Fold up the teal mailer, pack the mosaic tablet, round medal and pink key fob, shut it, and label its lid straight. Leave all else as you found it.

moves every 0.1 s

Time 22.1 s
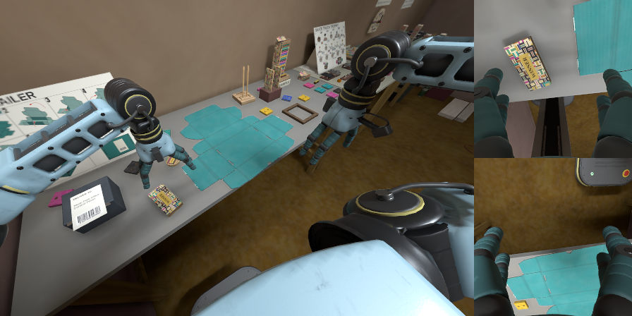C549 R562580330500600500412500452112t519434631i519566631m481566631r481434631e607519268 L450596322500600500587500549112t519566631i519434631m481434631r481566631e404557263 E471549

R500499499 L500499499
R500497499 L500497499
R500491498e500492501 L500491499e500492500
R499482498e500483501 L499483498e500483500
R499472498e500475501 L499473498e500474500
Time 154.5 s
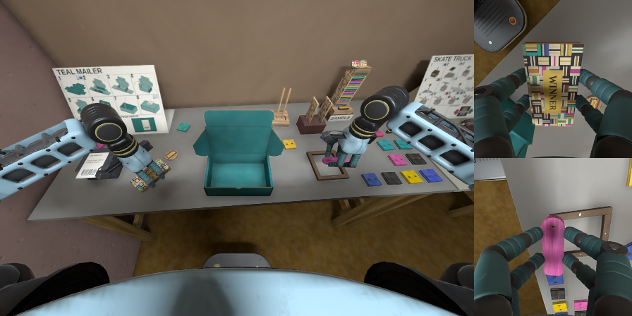C555 R584613329501600501505499600021t519481630i519519630m481519630r481482630e622565262 L432616316500600500422500563052t519534631i519466631m481466631r481534631e377565261 E500554

R498502496499498501500 L574503487500525499500
L574503490500525499500
L574503493500526500500
L574503497500527500500
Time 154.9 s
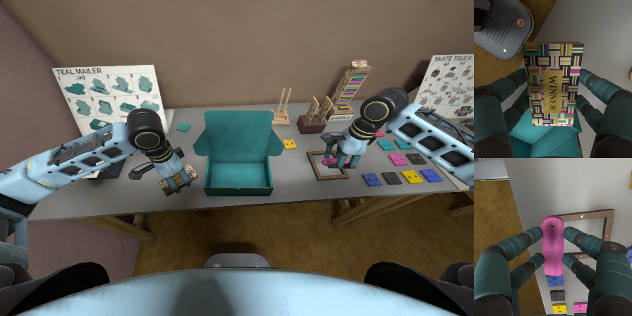C555 R584614328500600500504500600022t519481630i519519630m481519630r481482630e622565262 L455617313500600500442500581052t519534631i519466631m481466631r481534631e386573276 E500554

L573504502500528500500
L572505510500530499500
L570505519500531499500
L565506530500532499500
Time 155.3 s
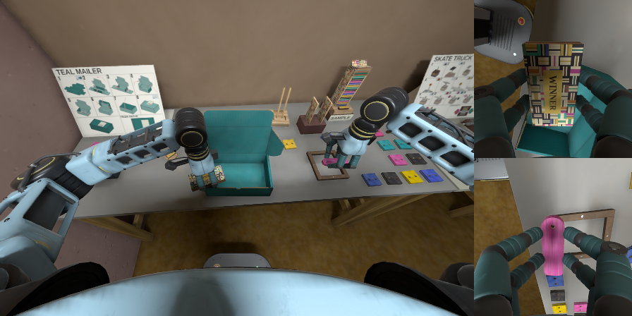C555 R583614328500600500504500600022t519481630i519519630m481519630r481482630e622565262 L477619316500600499470500596052t519534631i519466631m481466631r481534631e404579291 E500554

L557508539501531499500
L543522538501526499500
L529538531501520499500
L515555520
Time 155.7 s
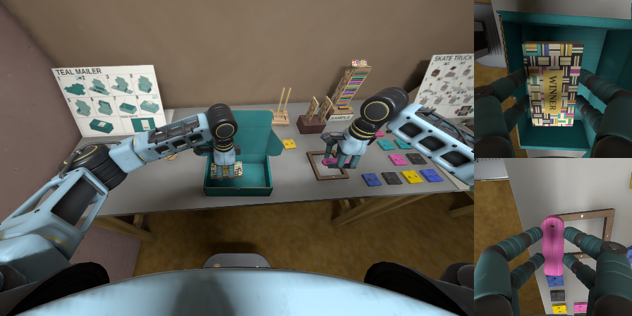C555 R583614328500600500504500600022t519481630i519519630m481519630r481482630e621565261 L491626327499600499498501600052t519534631i519466631m481466631r481534631e420579298 E500554

L506563510
L500556504
L498542501
L497525500
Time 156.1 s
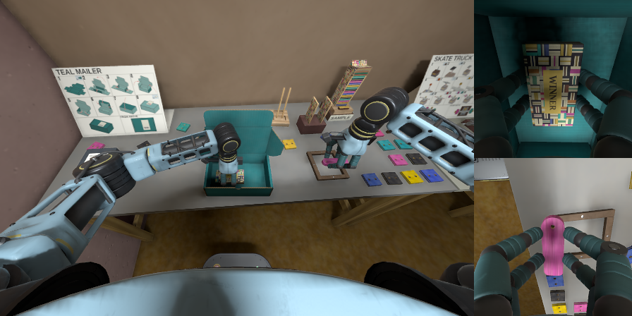C555 R583614328500600500504500600022t519481630i519519630m481519630r481482630e622565262 L493642329500600499501501600052t519534631i519466631m481466631r481534631e423585297 E500554

hold
hold
hold
hold
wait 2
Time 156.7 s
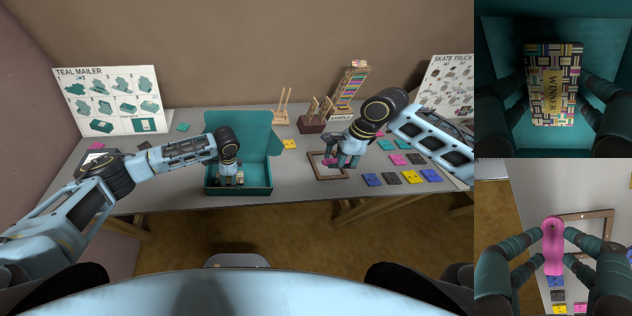C555 R583614328500600500504500600022t519481630i519519630m481519630r481482630e621565262 L492645329500600500500500600052t519534631i519466631m481466631r481534631e423586296 E500554

hold
L498499499
R499498499
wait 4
L499500500t500494500i500510499m500510499r500491499
Lt500501500i500501500m500501500r500501500
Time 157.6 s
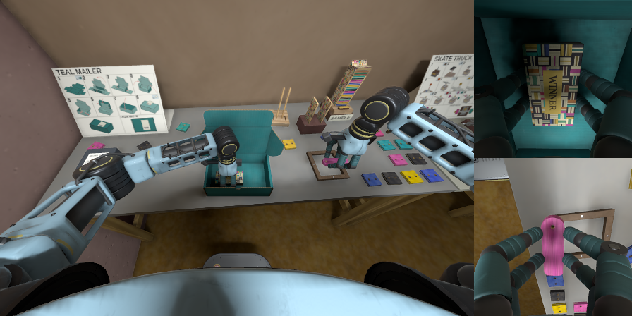C555 R583613328500600500504500600022t519481630i519519630m481519630r481482630e621565262 L492645329500600500500500600052t519534631i519466631m481466631r481534631e423586296 E500554

Lt500502500i500498500m500498500r500502500
L499499499t500504500i500496500m500496500r500504500
Lt500507500i500492500m500492500r500506500
Lr500506500
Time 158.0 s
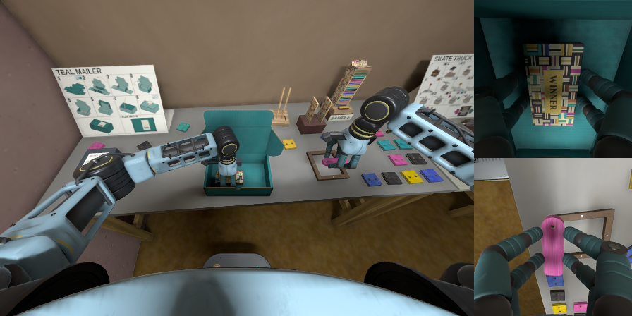C555 R583613328500600500504500600022t519481630i519519630m481519630r481482630e621565262 L492645329500600500500500600061t519539631i519462631m481462631r481538631e423586296 E500554

Lt500504500i500496500m500496500r500504500
Lt500501500
hold
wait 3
L500487498
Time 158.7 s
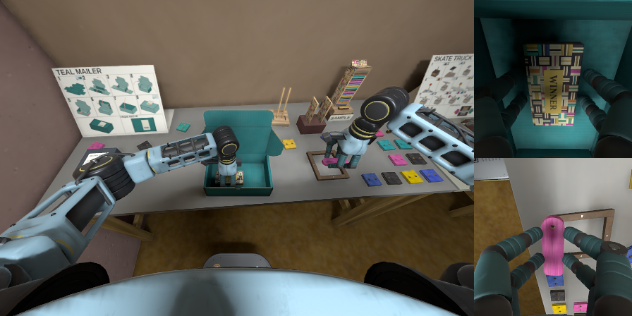C555 R583613328500600500504500600022t519481630i519519630m481519630r481482630e621565262 L492644329500600500500500600068t519542631i519458631m481458631r481542631e423586296 E500554

L501464497
L500443494
L497431489
R487501493 L485437480500498500500
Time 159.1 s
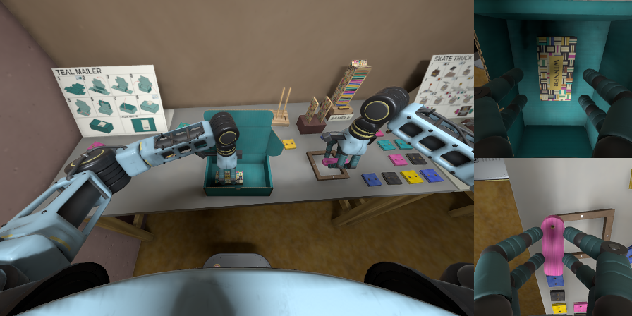C555 R583613328500600500504500600022t519481630i519519630m481519630r481482630e621565262 L492628327500600500500500600068t519542631i519458631m481458631r481542631e421582298 E500554

R467503484500499500500 L468454469500495500500e466485493
R446506475500498500500 L451473461499492501500
R433507471e489512519 L439487458499490501500
R427507471500498500500 L431495463499489501500
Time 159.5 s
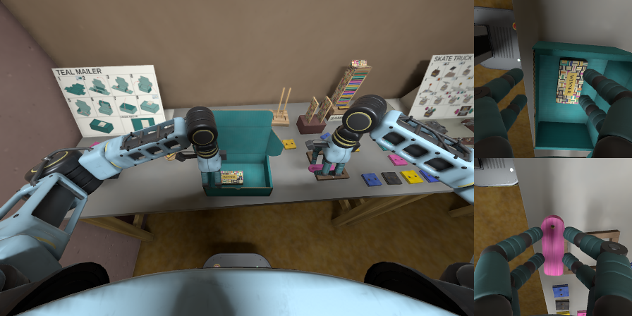C555 R568615321500600500503500600022t519481630i519519630m481519630r481482630e620567264 L478619317501600501492499600068t519542631i519458631m481458631r481542631e409578294 E500554

R426506475500498500500t500509497i500485495 L427500473499489500500
R425506479500497500500 L425503489499489500500
R424506485 L426505507499489501500
R423505490500497501500 L430507525499490501500
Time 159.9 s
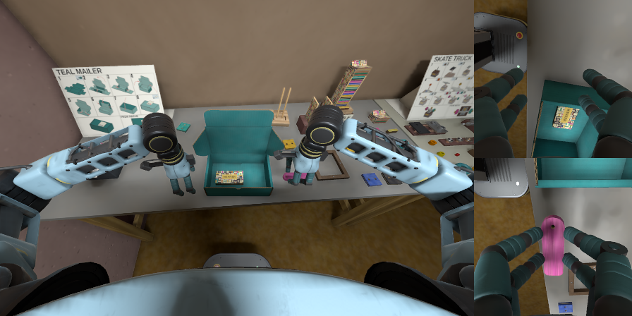C555 R545618316501600500500500600022t519481630i519519630m481519630r481482630e612574276 L456620315501600501481500598068t519542631i519458631m481458631r481542631e390575280 E500554

R422505497500497501500e445519547 L437509540499491501500
R422504503500497501500e442507547 L446510552500493501500
R423504510e438500545 L453510560500494501500
R425503516500497501500 L459509565501494501500
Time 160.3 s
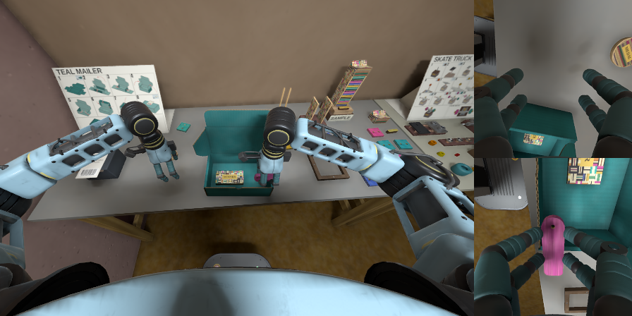C555 R521619317501600499497501600022t519481630i519519630m481519630r481482630e594578291 L439623330501600499473501596068t519542631i519458631m481458631r481542631e386572275 E500554

R426503522 L464509568501495501500
R430506527501497501500 L468509570501495501500
R436514530 L470510571501496501500
R450529526501498501500 L477508559
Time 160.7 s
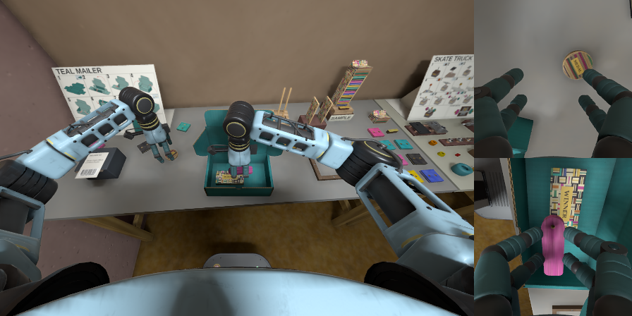C555 R500622325501600499495501600022t519481630i519519630m481519630r481482630e573578300 L429626352501600498468502595068t519542631i519458631m481458631r481542631e393573283 E500554

R470548517 L486505538502498501500
R486555508 L494501518
R497548502
R501532500
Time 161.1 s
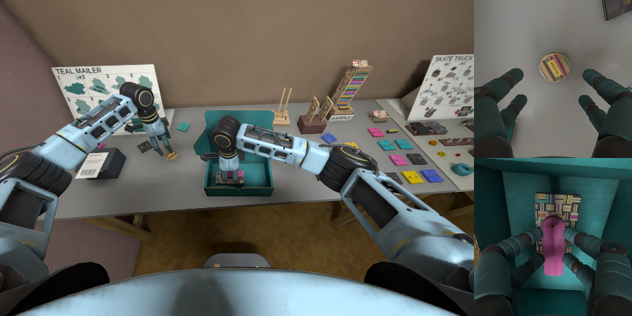C555 R494637328500600499494501600022t519481630i519519630m481519630r481482630e564582299 L426627359500600500467500594068t519542631i519458631m481458631r481542631e398573288 E500554

R503517500
R502508500
hold
hold
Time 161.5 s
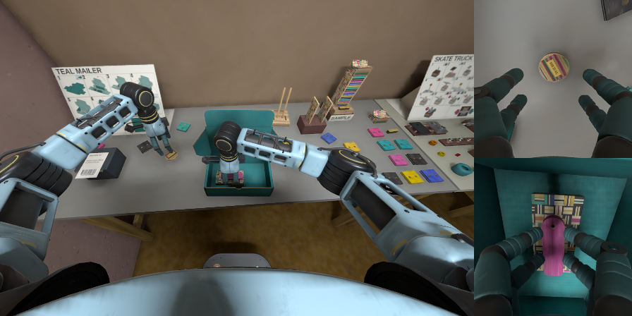C555 R494640329500600500494500600021t519481630i519519630m481519630r481482630e564584299 L426627359500600500467500594068t519542631i519458631m481458631r481542631e398573288 E500554

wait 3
R502500499 L502499499
R503500499 L503499500
hold
L503499499
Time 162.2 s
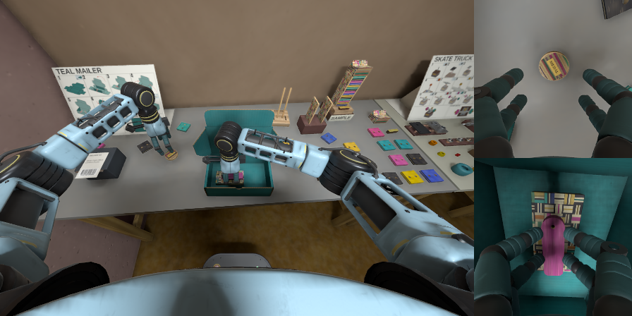C555 R494640329500600500494500600021t519481630i519519631m481519630r481482630e565584298 L426627360500600500467500594068t519542631i519458631m481458631r481542631e398573288 E500554

hold
hold
hold
Rt500507498i500487496m500485495r500514495 L500513500
Rt500503499i500495498m500494498r500506498 L499527501
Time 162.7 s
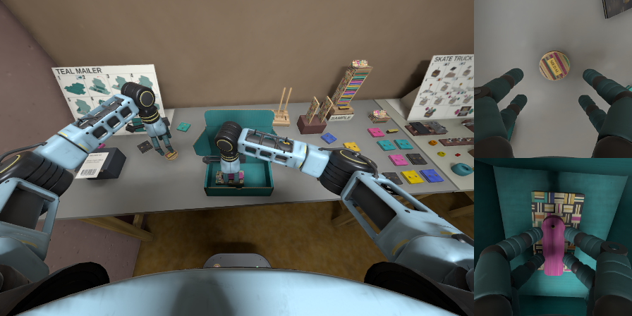C555 R494640329500600500494500600022t519481630i519519631m481519630r481482630e565584298 L427628360500600500467500594068t519542631i519458631m481458631r481542631e398573288 E500554

Rt500499500i500501500m500501500r500499500 L499539501
Rt500497500i500503500m500503500r500497500 L499543500e508512501
Rt500495500i500504500m500504500r500495500 L500538499
R501500499t500491500i500508500m500508500r500491500 L501530499
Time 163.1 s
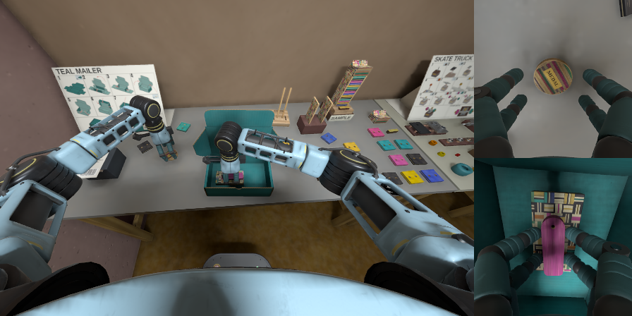C555 R494640329500600500494500600028t519478630i519522631m481522631r481479630e565584298 L426640360500600500467500594068t519542631i519458631m481458631r481542631e400577288 E500554

L501519499
Rt500496500 L501509499
Rt500499501r500498501
hold
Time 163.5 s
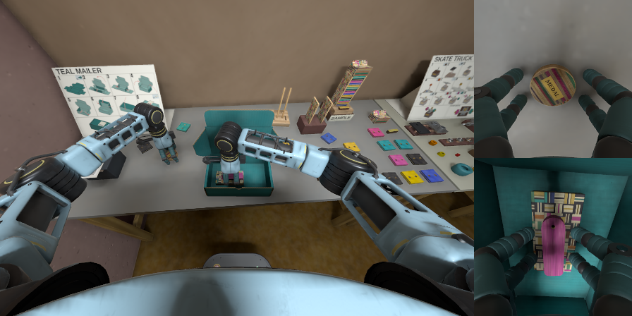C555 R494640329500600500494500600041t519471630i519528631m481529631r481471631e565584298 L426645360500600500467500594068t519542631i519458631m481458631r481542631e401578288 E500554

hold
hold
R500478498t500496500i500505501m500504501r500496500e500489505 Lt500494500i500505500m500506500r500494500
R500457496i500506501 Lt500488500i500511500m500512500r500488500
R504442493501497500500i500504500 Lt500488500i500512500m500512500r500488500
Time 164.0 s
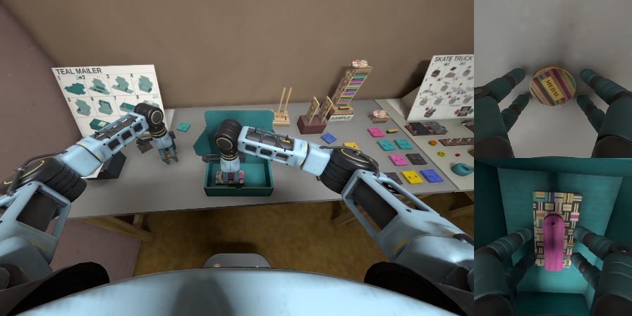C555 R494636329500600500494500600047t519469631i519532631m481531631r481469631e565582299 L426645360500600500467500594059t519537631i519462631m481463631r481537631e401578288 E500554

R512442489500492500500m500502500 Lt500488500i500512500m500512500r500488500
R528454486500484500500t500499500 Lt500490500i500512500m500511500r500489500
R543468483500476500500 Lt500497500i500506499m500506499r500494499
R555480481500470499500 Lt500494498i500511497m500512497r500489497
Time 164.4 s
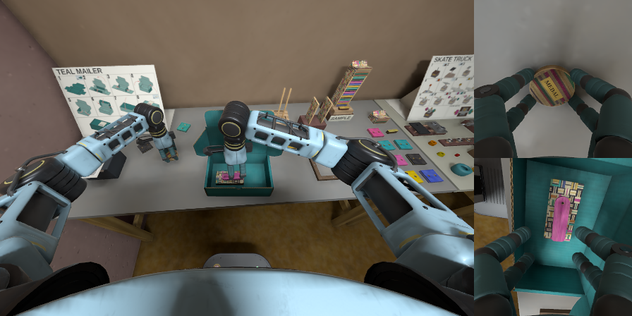C555 R500620325499600501481499598050t519467631i519533631m481533631r481467631e573577301 L426645360500600500467500594040t519527631i519471632m481471632r481527632e401578288 E500554

R559486481499467499500 Lt500489496i500519494m500520494r500483494
R560490482499466499500 Lt500488496m500520494r500482494
R559491483499466499500 L501498499
R560492485499466499500e554486474 L500491499
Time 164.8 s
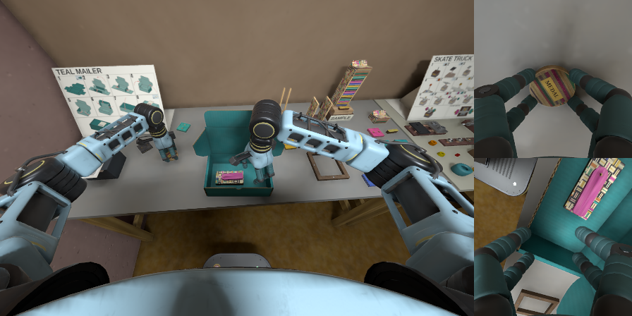C555 R518616320499600501448499585050t519467631i519533631m481533631r481467631e589575295 L426645360500600500467500594036t519525630i519473631m481473631r481526631e401578288 E500554

R560493487499466499500 L501482499
R561493489499466499500 L500468499
R562493491499466499500 L501456499
R564493493500466499500 L500448499
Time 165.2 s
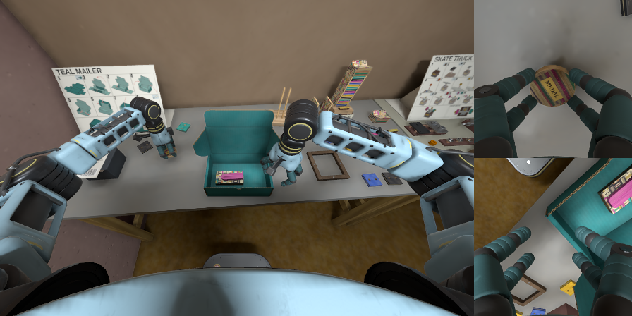C555 R536614316499600500421499562050t519467631i519533631m481533631r481467631e605570285 L426638360500600500467500594036t519525630i519473631m481473631r481526631e399576288 E500554

R566493496500466499500 L500447499
R569493497500466499500 L500460498
R567493499499468499500
R550495499499477499500
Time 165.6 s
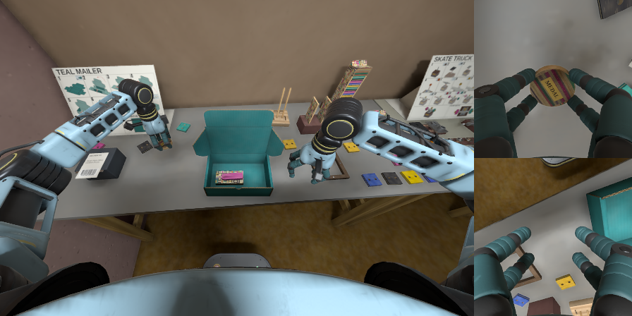C555 R556612315499600500404499530050t519467631i519533631m481533631r481467631e618564270 L426624360500600500467500594036t519525630i519473631m481473631r481526631e397572288 E500554

R529496500 L500497499
R512498500500494499500
hold
hold
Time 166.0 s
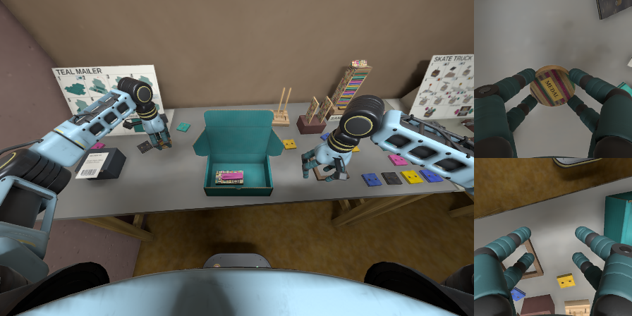C555 R564611316500600500402500518050t519467631i519533631m481533631r481467631e621562265 L426624360500600500467500594036t519525630i519473631m481473631r481526631e397571289 E500554

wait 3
R499499499
R498499499 L499500499
hold
hold
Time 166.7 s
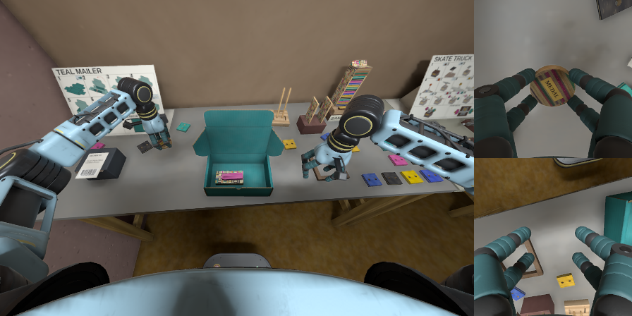C555 R564611316500600500402500518050t519467631i519533631m481533631r481467631e621562265 L426624360500600500467500594036t519525630i519473631m481473631r481526631e397571289 E500554

hold
hold
L510499479500501500500
L519498459500503500500
L528497441500504500500
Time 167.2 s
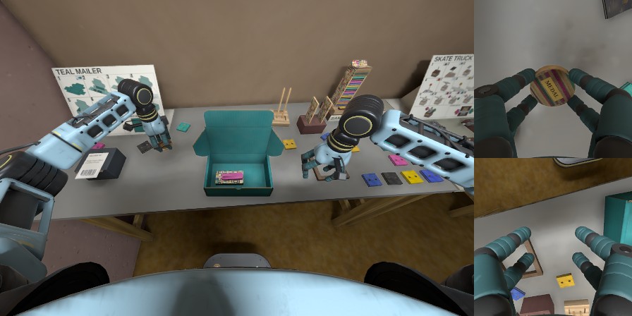C555 R563611315500600500402500518050t519467631i519533631m481533631r481467631e621562265 L428624356500600500467500595036t519525630i519473631m481473631r481526631e395572286 E500554

L531496433500505499500
L534496432499505499500e478497475
L535495433499506499500t499491498i501518495m501519494r501483495e484498480
L539494435498507500500e489499486
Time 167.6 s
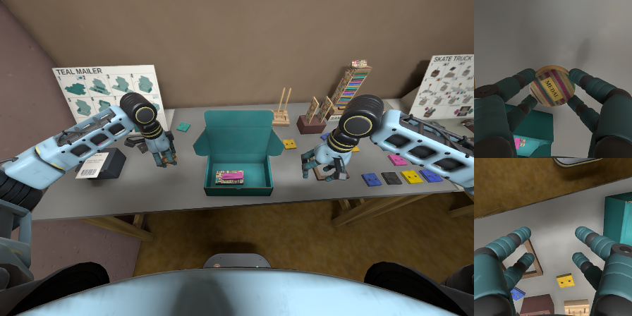C555 R563611316500600500402500518050t519467631i519533631m481533631r481467631e621562266 L438623336500600501472499596036t519525630i519473631m481473631r481526631e387572278 E500554

L543493438498507500500e496502494
L549491444498508500500
L555491452499509499500
L562491465499509499500i501518495m501518495r501483495
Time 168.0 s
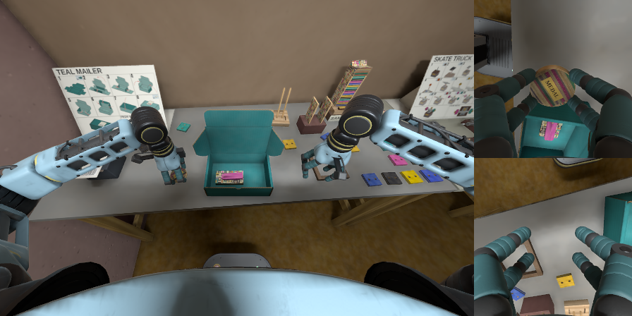C555 R563611316500600500402500518050t519467631i519533631m481533631r481467631e621562266 L452620319499600501480499598037t519526630i519473631m481473631r481526631e388573278 E500554

L568492478499509499500i501518495m501518495r501483495
L571494491499509500500i501518495m501518495r501483495
L573496502499508500500i501518495m501518495r501483495e558506545
L572497511500507500500i501518495m501518495r501483495e561496543
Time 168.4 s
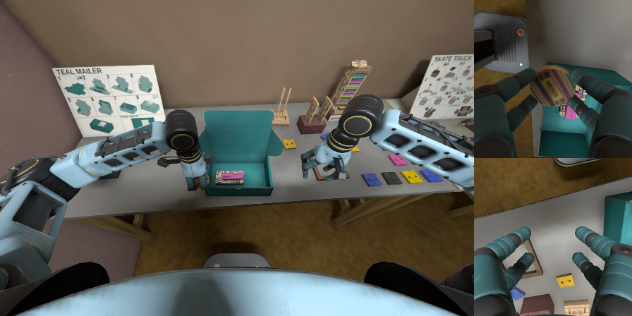C555 R563611316500600500402500518050t519467631i519533631m481533631r481467631e621562266 L473619314499600500490500599037t519526630i519473631m481473631r481526631e402577290 E500554

L571499517500506499500i501518495m501518495r501483495e563493538
L570501521501506499500i501518495m501518495r501483495
L569503524501505499500i501518495m501518495r501483495
L568504526501505499500i501518495m501518495r501483495
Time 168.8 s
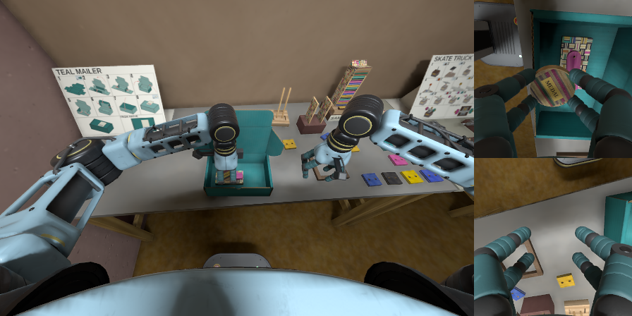C555 R563611316500600500402500518050t519467631i519533631m481533631r481467631e620562266 L495619320499600499496501600037t519526630i519473631m481473631r481526631e422575301 E500554

L566507526501504499500i501518495m501518495r501483495
L556521523501503499500i501518495m501518495r501483495
L542538518501502499500i502518495m502518495r502483495
L525555511i502518495m502518495r502483495
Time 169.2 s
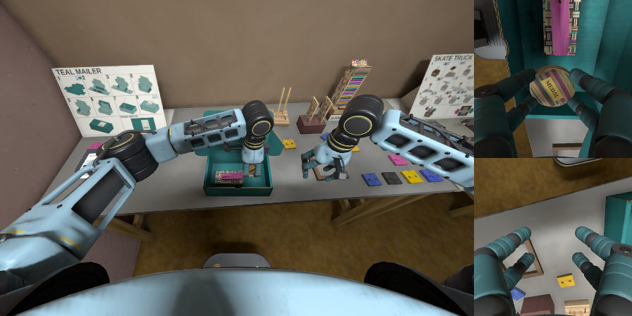C555 R563611316500600500402500518050t519467631i519533631m481533631r481467631e620562265 L513624327499600499500501600037t519526630i519473631m481473631r481526631e441575303 E500554

L511563505i502518495m502518495r502483495
L503555502i502518495m502518495r502483495
L499542500i502518495m502518495r502483495
L498524500i502518495m502518495r502483495
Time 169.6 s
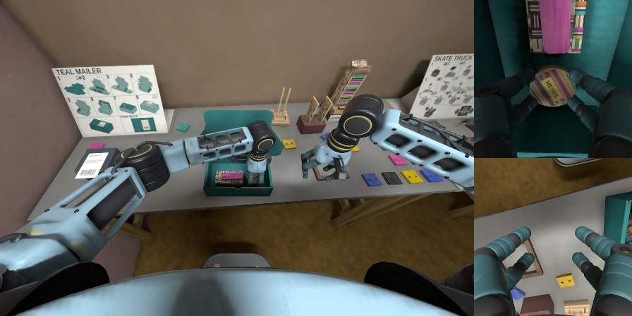C555 R563611316500600500402500518050t519467631i519533631m481533631r481467631e620562266 L517641329499600499500501600037t519526630i519473631m481473631r481526631e446581301 E500554

L498512499i502518495m502518495r502483495
Li502518495m502518495r502483495
Li502518495m502518495r502483495
Li502518495m502518495r502483495
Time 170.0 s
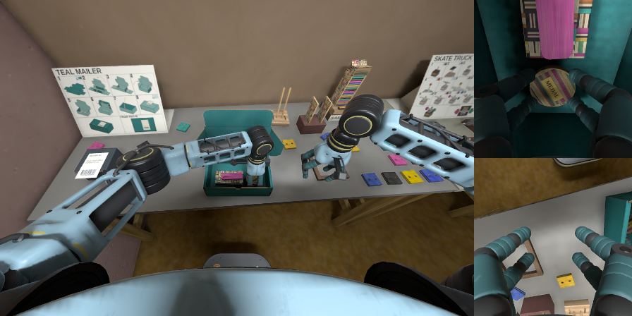C555 R563611316500600500402500518050t519467631i519533631m481533631r481467631e620562265 L516644329500600500500500600037t519526630i519473631m481473631r481526631e446583300 E500554

Li502518495m502518495r502483495
Li502518495m502518495r502483495
Li502518495m502518495r502483495
Li502518495m502518495r502483495
L498499499i502518495m502518495r502483495
Li502518495m502518495r502483495
Li502518495m502518495r502483495
Li502518495m502518495r502483495
Li502518495m502518495r502483495
Li502518495m502518495r502483495
Li502518495m502518495r502483495
Rt500495500i500505500m500505500r500495500 Lt499495499i501509498m501509498r501491498
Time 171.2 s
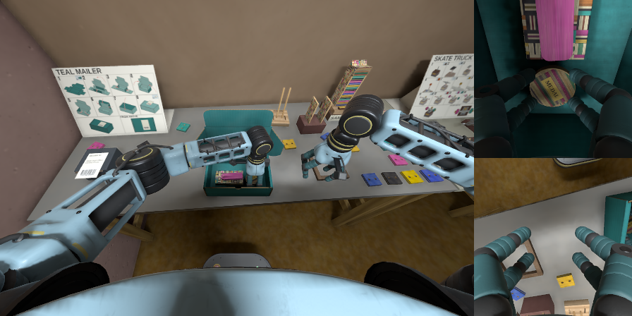C555 R563611316500600500402500518050t519467631i519534631m481533631r481467631e620562265 L516644329500600500500500600037t519526630i519473631m481473631r481526631e445583300 E500554

Lt500499500i500501500m500501500r500499500
Ri500504500r500495500 Lt500502500i500498500m500498500r500502500
Lt500504500i500496500m500496500r500504500
Lt500511500i500490500m500490500r500511500
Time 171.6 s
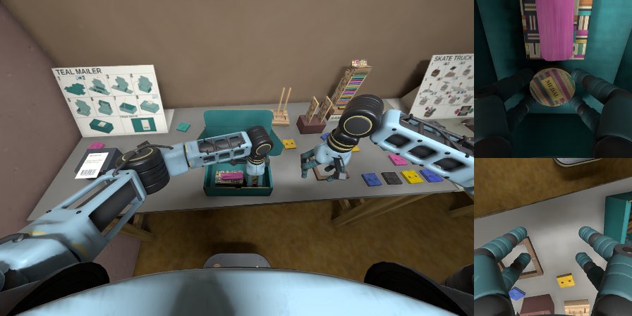C555 R563611316500600500402500518059t519462631i519538631m481538631r481462631e620562265 L516644329500600500500500600044t519529630i519469631m481470631r481529631e445583300 E500554

Lt500525500i500476499m500476499r500525499
Lt500526501i500475500m500475500r500526500
Lt499517500m500482500r500519500
Li500491500r500509500
